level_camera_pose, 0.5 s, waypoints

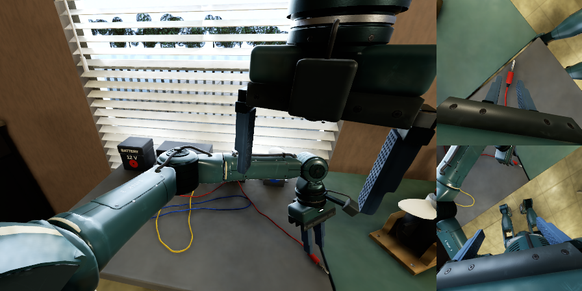R 84 120 155, 0 100 0, 87 0 -50, 110. L 244 445 297, 15 94 -30, -90 0 -44, 32. Base. Camera 489, 0 47 88, 100 0 0
R521530289500600500587500450110 L561611324515594470410500456032 B500500500

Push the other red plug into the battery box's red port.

L561619323514594469409500458032
